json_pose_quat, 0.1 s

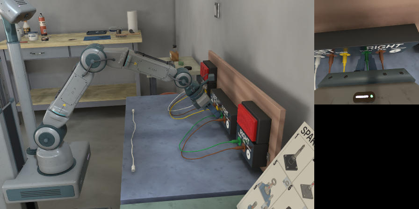R 766 -3 76, 66 2 -75, 2 -100 -1, 11. Base. Camera 456 -1149 589, 5 93 -37, 100 -6 -4
{"arm": {"position": [0.766, -0.003, 0.076], "rotation": [0.007, -0.935, -0.008, -0.354], "gripper": 0.011}, "base": [0.000, 0.000, 0.000]}

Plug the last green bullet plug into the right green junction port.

{"arm": {"position": [0.766, -0.004, 0.076], "rotation": [0.005, -0.936, -0.008, -0.353], "gripper": 0.026}}
